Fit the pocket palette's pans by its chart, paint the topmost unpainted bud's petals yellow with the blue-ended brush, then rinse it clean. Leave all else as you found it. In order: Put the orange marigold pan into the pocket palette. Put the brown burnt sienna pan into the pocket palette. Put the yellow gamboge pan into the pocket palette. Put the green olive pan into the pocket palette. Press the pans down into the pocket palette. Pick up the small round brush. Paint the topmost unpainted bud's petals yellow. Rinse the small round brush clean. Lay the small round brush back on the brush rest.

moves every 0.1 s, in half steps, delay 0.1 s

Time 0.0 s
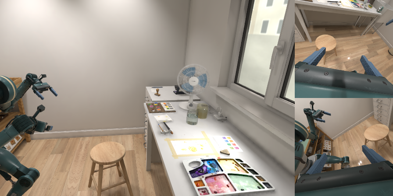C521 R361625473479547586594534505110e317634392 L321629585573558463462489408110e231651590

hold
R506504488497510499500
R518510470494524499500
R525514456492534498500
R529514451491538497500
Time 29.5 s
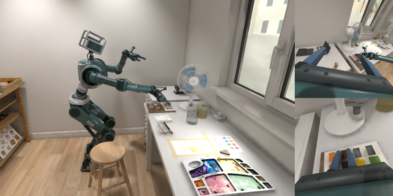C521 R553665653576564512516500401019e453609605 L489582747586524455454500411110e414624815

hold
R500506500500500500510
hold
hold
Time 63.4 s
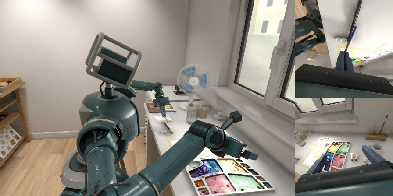C521 R577596387573550547554500416110e479591319 L533644549522578442597480510004e445597583

L568412531539526451500
L572418533544528450500
L574428534548528453500
L575434535551528455500
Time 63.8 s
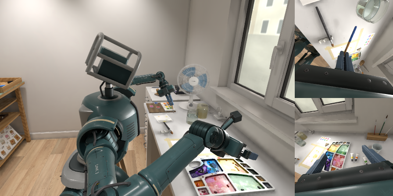C521 R577596387573550547554500416110e479591319 L546626555540582458585450482004e451599585

L577442537554528458500
L575448538556528461500
L574458537558528465500
L573466535561526468500
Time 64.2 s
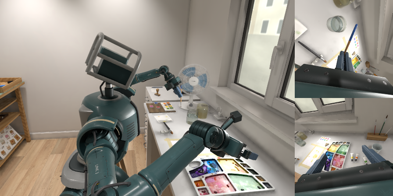C521 R577596387573550547554500416110e479591319 L562613563557579479560442445004e461599586

L571478536564524473500
L571488536566522476500
L568508536567522478500
L562530533565520482500
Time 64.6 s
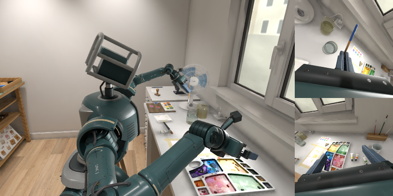C521 R577596387573550547554500416110e479591319 L577608570571571501537465414004e470599586

L547560526554514487500
L531586517539508493500
L514598510519504496500
L504600502
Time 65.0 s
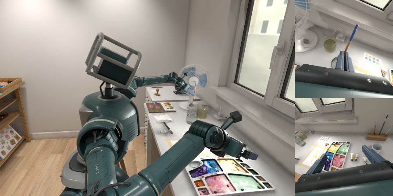C521 R577596387573550547554500416110e479591319 L587618576578560519525498403004e473600586

L498598501
L498592501
L498558508
L499520513
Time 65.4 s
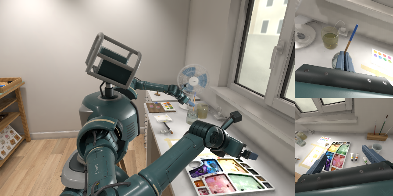C521 R577596387573550547554500416110e479591319 L588638576579559520524500403004e472601586

L499500513
L501500504
hold
hold
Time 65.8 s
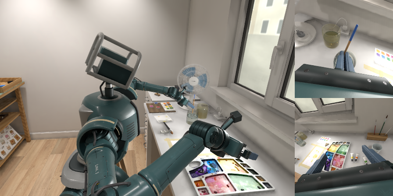C521 R577596387573550547554500416110e479591319 L588641578578559520524500403004e471601586

L487500492
L478500486
L491500477
L515500475
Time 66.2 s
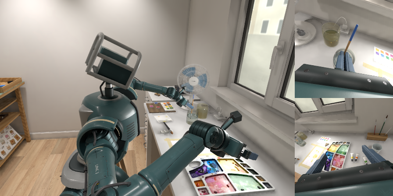C521 R577596387573550547554500416110e479591319 L585641576578559520525500403004e470600586

L528502491
L526500513
L508498529
L488498528
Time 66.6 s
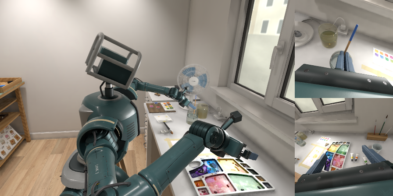C521 R577596387573550547554500416110e479591319 L590641576578559520524500403004e474601585

L472500509
L473502485
L491500472
L513500474
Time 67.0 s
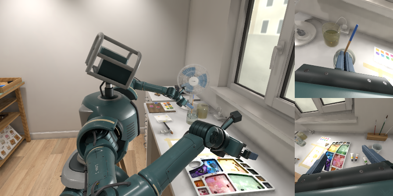C521 R577596387573550547554500416110e479591319 L585641576578559520524500403004e470600586

L528500491
L528500512
L509500528
L488500528
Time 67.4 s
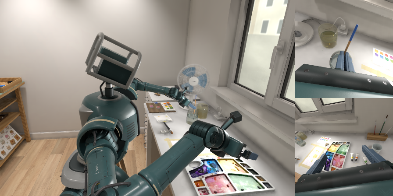C521 R577596387573550547554500416110e479591319 L590641576578559520524500403004e474601585

L471500510
L471500486
L491500472
L513500474501500502500
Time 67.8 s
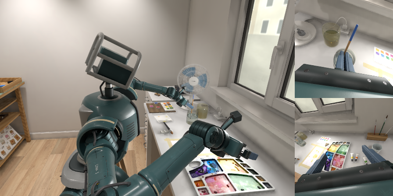C521 R577596387573550547554500416110e479591319 L585641576578559520524500403004e470600586

L528500491
L528500512
L509500528
L488500528
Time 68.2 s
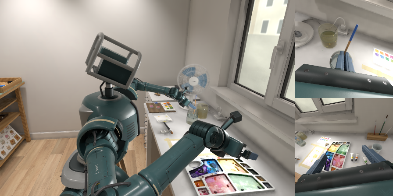C521 R577596387573550547554500416110e479591319 L590641576578559520524501403004e474602585

L472500509
L471500486
L491500477
L512500479
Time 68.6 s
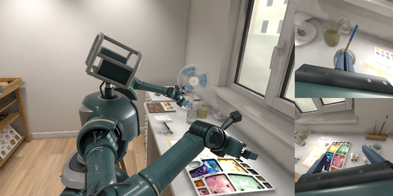C521 R577596387573550547554500416110e479591319 L585641576578559520524501403004e470600586

L517500493
L508500509
hold
hold
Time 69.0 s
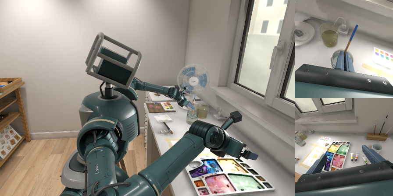C521 R577596387573550547554500416110e479591319 L588641576578559520524501403004e472601586

hold
L500488500
L500478500
L500472500
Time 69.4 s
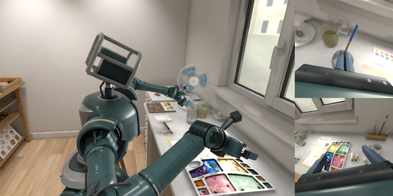C521 R577596387573550547554500416110e479591319 L588639576578559520525501403004e472601586

L500472500
L500470500
L500470500
L500466500
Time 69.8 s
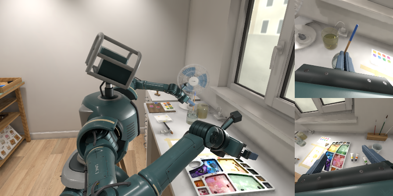C521 R577596387573550547554500416110e479591319 L588634576578559520524501403004e472600586

L500458500
L502440499
L503422493500502500500
L508430465500508500500
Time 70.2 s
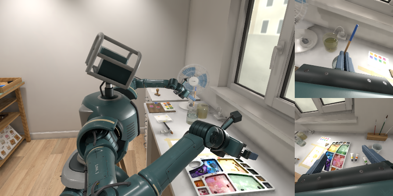C521 R577596387573550547554500416110e479591319 L588623576578559520524501403004e472600586

L513452430500514500500
L520478401500520500500
R499504503500498500500 L522498390500522500500
R498524521500490500500 L522508388499522498500
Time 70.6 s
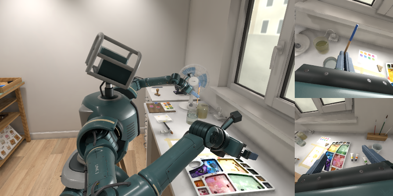C521 R577596387573550547554500416110e479591319 L591614561580559511514501401004e479601585

R495546542500482500500 L521514386499524498500
R493558553498478501500 L523516385500524500500e556510483
R493558553498476501500 L521520386500524500500e558508479
R493558553500476500500 L520522389500522500500
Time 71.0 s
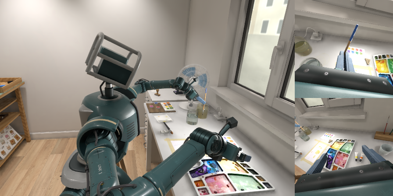C521 R576605395566551556565500424110e482592319 L595617537581559498497501400004e490603582

R494558551500476500500 L520526392500522500500
R493556553498476501500 L522528390500522500500
R492556552498478501500 L522530390500524500500
R493558553500478500500 L522530390500524500500
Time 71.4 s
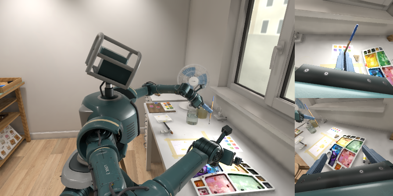C521 R575617407555551566577499436110e487594321 L600623514579559485481501402004e503607576

R492558552500476500500 L518530393500522500500e559516455
R492558552498476501500 L519530390499522498500e558516450
R492558552498476501500 L520530392499522498500e556516447
R491558550500478500500 L519530394500522500500e552520445
